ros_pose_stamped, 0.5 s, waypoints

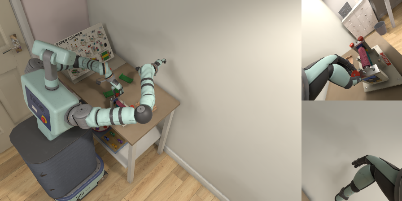R 649 -239 312, 47 7 -88, 87 13 48, 81, tips 13 -10 103, 18 89 104, 3 90 105. L 421 -101 123, 0 0 -100, -38 92 0, 14, tips 19 -26 104, 19 -54 105, 4 -51 104. Base. Camera -255 -891 1363, 50 38 -78, 69 -72 9
right_pose: {position: {x: 0.6486, y: -0.2394, z: 0.3124}, orientation: {x: 0.632, y: 0.735, z: 0.187, w: 0.161}}
right_gripper: {position: 0.0806}
right_thumb: {thumb_x: 0.0126, thumb_y: -0.0104, thumb_z: 0.1033}
right_index: {index_x: 0.0178, index_y: 0.0890, index_z: 0.1043}
right_middle: {middle_x: 0.0034, middle_y: 0.0896, middle_z: 0.1053}
left_pose: {position: {x: 0.4213, y: -0.1007, z: 0.1225}, orientation: {x: -0.194, y: 0.981, z: 0.000, w: 0.001}}
left_gripper: {position: 0.0138}
left_thumb: {thumb_x: 0.0185, thumb_y: -0.0258, thumb_z: 0.1038}
left_index: {index_x: 0.0195, index_y: -0.0538, index_z: 0.1052}
left_middle: {middle_x: 0.0045, middle_y: -0.0507, middle_z: 0.1044}
base: {forward: 0.0000, left: 0.0000, turn_left: 0.000}

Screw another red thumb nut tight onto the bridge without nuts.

right_pose: {position: {x: 0.6478, y: -0.2397, z: 0.3127}, orientation: {x: 0.632, y: 0.734, z: 0.188, w: 0.160}}
left_pose: {position: {x: 0.4203, y: -0.1016, z: 0.1226}, orientation: {x: 0.080, y: 0.997, z: -0.002, w: -0.002}}
left_gripper: {position: 0.0008}
left_thumb: {thumb_x: 0.0120, thumb_y: -0.0507, thumb_z: 0.0936}
left_index: {index_x: 0.0176, index_y: -0.0360, index_z: 0.0987}
left_middle: {middle_x: 0.0044, middle_y: -0.0408, middle_z: 0.0999}
base: {forward: 0.0000, left: 0.0002, turn_left: 0.001}
